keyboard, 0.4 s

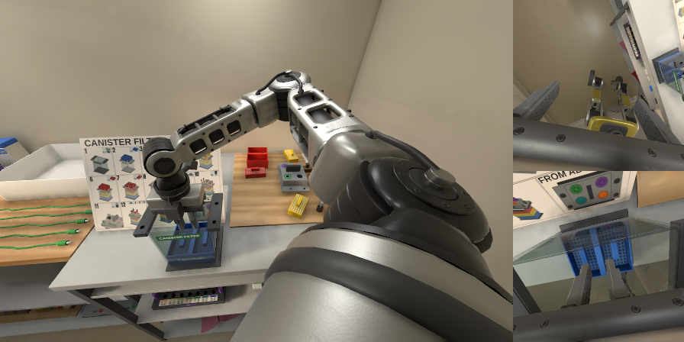R -179 386 269, -1 100 -1, 100 1 8, 22. L -365 88 -42, 0 100 0, 59 0 81, 110. Base. Head -54 38. Camera 505, 0 61 79, 100 0 0

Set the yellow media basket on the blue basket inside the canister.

R> d14 r89 w5 q3
